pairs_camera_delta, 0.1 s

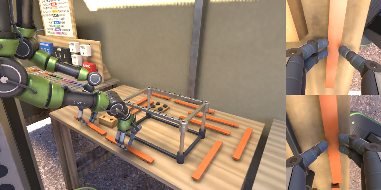R -70 219 841, -1 93 36, -63 28 -72, 17, tips 0 -18 146, 12 16 146, -12 16 147. L -297 144 1034, 2 92 40, -68 31 -67, 18, tips 0 18 145, 12 -17 147, -12 -17 147. Base. Camera 557, -1 -92 -38

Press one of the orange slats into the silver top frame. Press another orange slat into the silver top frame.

R: position x=+0 y=+4 z=+2 rotation rx=+0.1 ry=+0.0 rz=-0.1 grip=+1 thumb thumb_x=+0 thumb_y=+0 thumb_z=+0 index index_x=+0 index_y=+0 index_z=+0 middle middle_x=+0 middle_y=+0 middle_z=+0 | L: position x=+0 y=+4 z=+2 rotation rx=+0.0 ry=+0.0 rz=-0.1 grip=+1 thumb thumb_x=+0 thumb_y=+0 thumb_z=+0 index index_x=+0 index_y=+0 index_z=+0 middle middle_x=+0 middle_y=+0 middle_z=+0 | base forward=+0 left=+0 turn_left=+0.0
